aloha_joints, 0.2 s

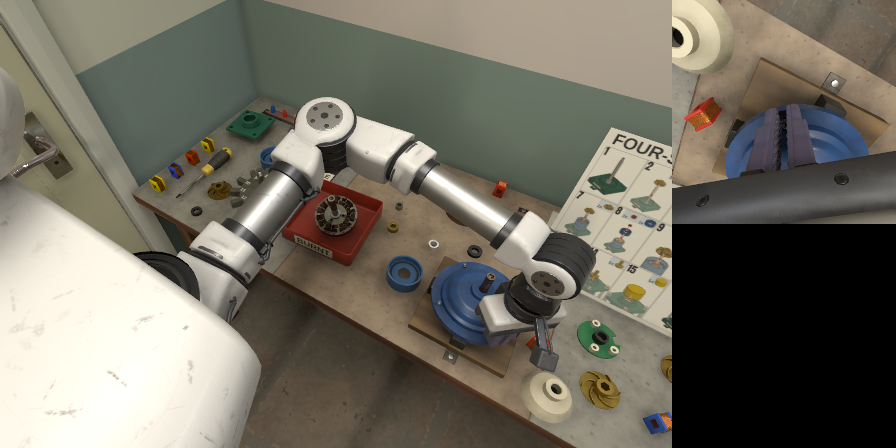R joints -5 104 93 106 77 84 40, 560 -361 878, -1 1 -100, -64 77 1, 7. Torso joints 573. Base. Camera 199 -266 1499, 54 34 -77, 53 -85 -1
[-0.086, 1.808, 1.626, 1.856, 1.347, 1.462, 0.695, 0.07, 0.573, 0.000, 0.000, 0.000]

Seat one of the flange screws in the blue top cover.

[-0.088, 1.807, 1.626, 1.848, 1.347, 1.464, 0.704, 0.05, 0.573, 0.000, 0.000, 0.000]
